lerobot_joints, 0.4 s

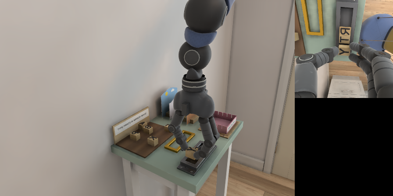R joints 124 15 -118 133 -56 12 15, 505 17 58, 1 0 -100, -99 -15 -1, 24, tips 0 -24 176, 15 23 178, -15 24 178. Torso joints 572. Camera 215 443 409, 69 -63 -36, -69 -72 -5
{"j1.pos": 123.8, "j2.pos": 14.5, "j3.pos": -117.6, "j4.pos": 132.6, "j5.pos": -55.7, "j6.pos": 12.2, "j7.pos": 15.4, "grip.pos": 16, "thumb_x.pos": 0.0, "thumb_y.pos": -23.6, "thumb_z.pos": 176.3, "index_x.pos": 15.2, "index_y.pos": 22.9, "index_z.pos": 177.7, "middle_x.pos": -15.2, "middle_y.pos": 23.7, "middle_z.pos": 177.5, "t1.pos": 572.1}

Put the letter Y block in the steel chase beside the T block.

{"j1.pos": 123.4, "j2.pos": 14.9, "j3.pos": -117.9, "j4.pos": 132.0, "j5.pos": -55.5, "j6.pos": 12.8, "j7.pos": 13.0, "grip.pos": 6, "thumb_x.pos": 0.0, "thumb_y.pos": -17.0, "thumb_z.pos": 173.9, "index_x.pos": 15.2, "index_y.pos": 17.9, "index_z.pos": 176.3, "middle_x.pos": -15.2, "middle_y.pos": 18.7, "middle_z.pos": 175.9, "t1.pos": 572.0}
